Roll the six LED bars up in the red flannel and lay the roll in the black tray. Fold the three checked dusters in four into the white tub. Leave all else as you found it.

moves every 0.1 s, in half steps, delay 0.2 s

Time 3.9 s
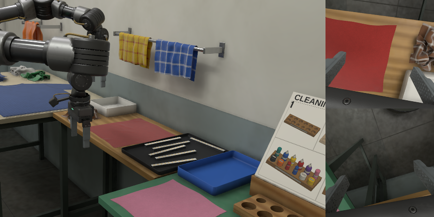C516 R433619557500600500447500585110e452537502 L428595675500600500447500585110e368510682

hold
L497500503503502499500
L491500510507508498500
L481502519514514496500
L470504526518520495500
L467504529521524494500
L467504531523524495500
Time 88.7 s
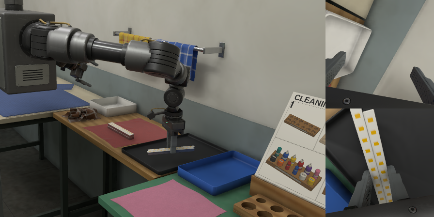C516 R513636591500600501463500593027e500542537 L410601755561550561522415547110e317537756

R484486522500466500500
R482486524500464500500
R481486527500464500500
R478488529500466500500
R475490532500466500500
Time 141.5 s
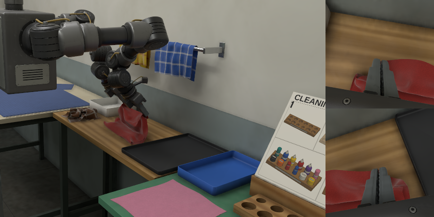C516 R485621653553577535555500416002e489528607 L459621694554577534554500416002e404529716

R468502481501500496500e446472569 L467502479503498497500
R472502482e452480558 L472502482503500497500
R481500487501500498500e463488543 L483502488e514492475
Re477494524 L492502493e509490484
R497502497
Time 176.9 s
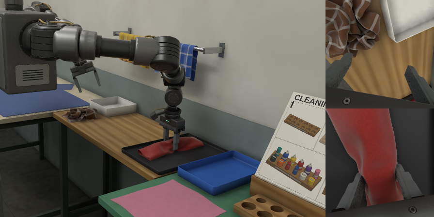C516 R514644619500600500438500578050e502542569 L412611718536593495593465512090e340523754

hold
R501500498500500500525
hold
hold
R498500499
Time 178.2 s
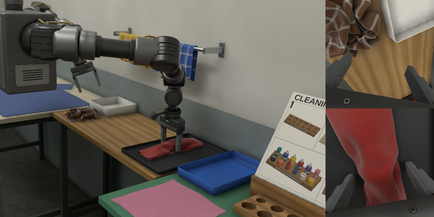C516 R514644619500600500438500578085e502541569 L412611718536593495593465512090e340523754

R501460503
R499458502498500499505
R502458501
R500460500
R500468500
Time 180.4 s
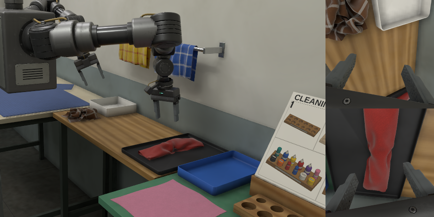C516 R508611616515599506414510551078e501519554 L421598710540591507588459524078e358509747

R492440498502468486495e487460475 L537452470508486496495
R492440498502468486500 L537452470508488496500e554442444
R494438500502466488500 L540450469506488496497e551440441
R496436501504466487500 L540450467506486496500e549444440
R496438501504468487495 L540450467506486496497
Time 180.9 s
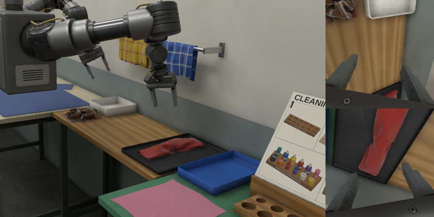C516 R506596615523596515405519526073e498510547 L430587703542589516584455532070e371496735

R499434504501470484500e482454479 L543446466506488496500
R501432504498472480496e478444489 L545442464505488491497
R501426509497472478500e478448495 L548440461505490491500
R503424509497474478500e478452489 L552436458506490489497
R507422511499474479500e473444491 L557432453506490489500e525446418
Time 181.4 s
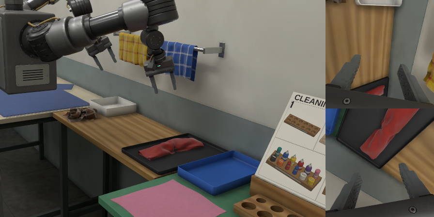C516 R505580615531592523405531501064e494500542 L440574694544586525577450539064e380485720

R511420512499474479494e470442490 L562430451506490489497e520438408
R512418514497472476500e471452491 L564428451506490489500e520446408
R513420517497474476500e478466491 L562430453506490489497e518464418
R517422520497474476500e480472489 L563432455506490489500e521474423
R518426523497474476494e483478488 L564436460506490489497e516472419
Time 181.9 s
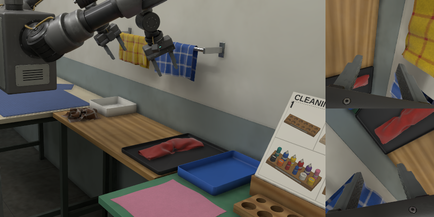C516 R507561618542586529415548480058e488489540 L454557683548581532570442542055e386473700

R518434521497472476500e487482487 L562442463506492489500e515476421
R521438519499472479500e489488488 L561446467506492489500
R521446519499476479500 L557452474506492489500
R522454522500480481497 L554460482505492491496
R525462525501486485500 L555468493504496493500
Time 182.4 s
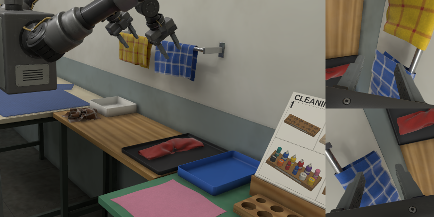C516 R512545623550578538432562462052e484485537 L469543674552576540561435545052e390468682

R525468525501492490500 L553474498502498494500
R518480516 L535484501501500496500e516516490
R508492509 Le516520509
R503496505 L506496502e515522518
R513490513501500498497 L522492505501500498500e515514501
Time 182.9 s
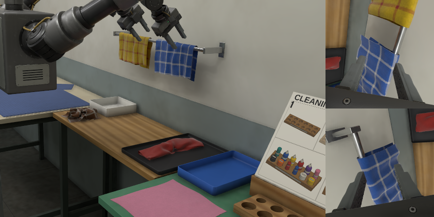C516 R517537628553573543442568456049e484484538 L480537672554572543557431545048e395472677

R526484523501498496500 L541486509501500496500
R530484524501498496500 L545488510503500497500
R524490518501498496500 L535492509
L517496506e509512497
hold
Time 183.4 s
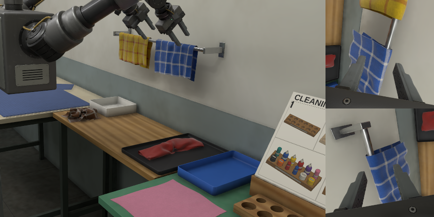C516 R522535632554572543443570456046e485484541 L487535674555571544556430544048e398475675

R497498501
hold
hold
hold
R503502503 L505504504
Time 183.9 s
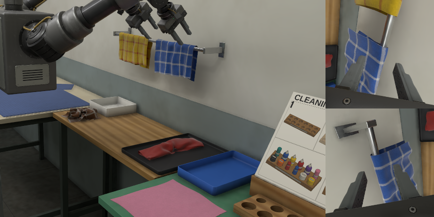C516 R522534632555571544444570456046e485484542 L488534675555571544556429544048e399476675

R508504509 L508508507
R514508515 L515514511
R518512521 L520520515
R521514519501500498500 L524522518
R519516519 L522524518
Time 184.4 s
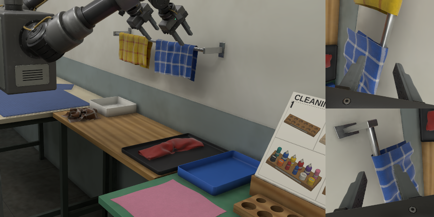C516 R524535634555571544444570456046e486485544 L490536676555571544556429544048e401478676

R518514516e505502516 L520522517
R517514514 L518524516
R515516513 L518524516
R515516513 L518526514
R511512510 L517520512
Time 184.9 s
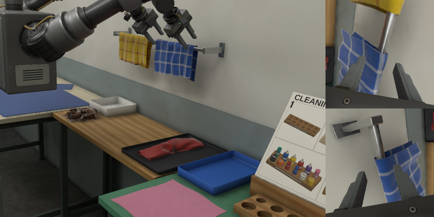C516 R529539638555571544445571456046e488487548 L495542680555571544556429544048e404483677

R509508505 L511514510
R503504503
hold
hold
hold
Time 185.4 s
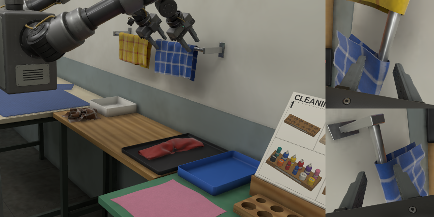C516 R531542640555571544445571456046e489488549 L499546682555571544556429544048e406486677

hold
hold
hold
hold
R502498501
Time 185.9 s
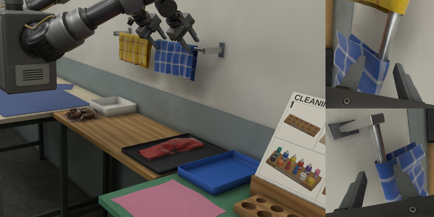C516 R531542640555571544445571456046e489488549 L498545682555571544556429544048e406486677

R505496504
R506496506
R504498506
R504498506
R505500504
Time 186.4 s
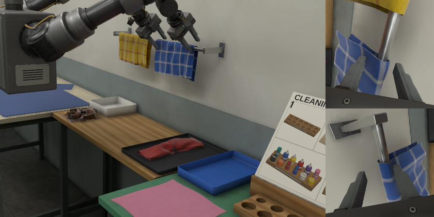C516 R532541641555571544445571456046e489488550 L498545682555571544556429544048e406486677

R506500506
R506502506
R506504506
R504506506
R504506506
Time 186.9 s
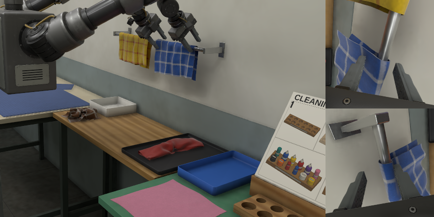C516 R533542642555571544444570456047e489488551 L498545682555571544556429544048e406486677

R504506506
R503504503
hold
hold
hold
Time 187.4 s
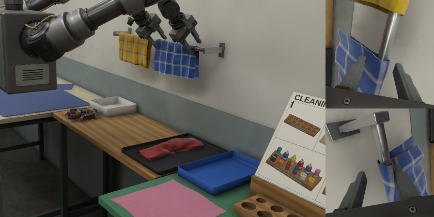C516 R534543642555571544444571456046e490489551 L498545682555571544556429544048e406486677

hold
hold
hold
hold
hold
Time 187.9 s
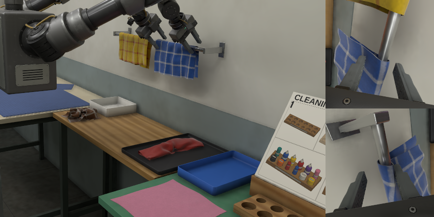C516 R534543642555571544445571456046e490489551 L498545682555571544556429544048e406486677

hold
hold
hold
hold
hold
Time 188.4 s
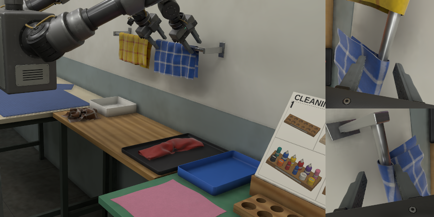C516 R534543642555571544445571456046e490489551 L498545682555571544556429544048e406486677

hold
R498502499
R496506499
R493508496
R489510494
R486506491
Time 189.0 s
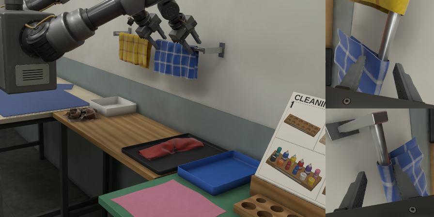C516 R533544642555571544445571456046e490490551 L498545682555571544556429544048e406486677

R485504489
R485502489
R487504489
R490504492
R493504496
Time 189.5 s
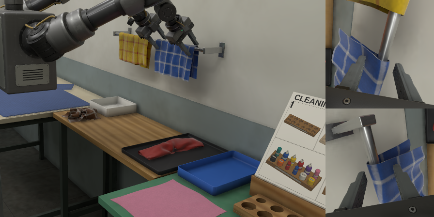C516 R530545640555570544445571456046e490490549 L498545682555571544556429544048e406486677

hold
hold
R500500500
hold
hold
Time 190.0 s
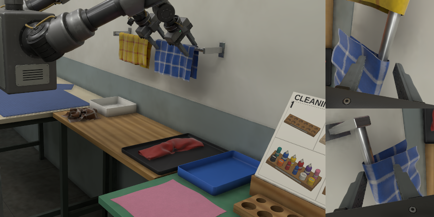C516 R529546639555571544445571456046e490490548 L498545682555571544556429544048e406486677

hold
hold
hold
hold
hold
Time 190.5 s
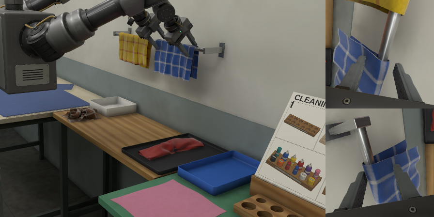C516 R529546639555571544445571456046e490490548 L498545682555571544556429544048e406486677

hold
R498500499
R498502499
R496504499
hold
R498504499
hold
R500504500
hold
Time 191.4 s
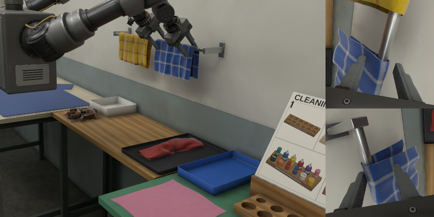C516 R529547639555570544445571456046e490490548 L498545682555571544556429544048e406486677

R502504501
R502504501
R502504501
R501504503
R503504503
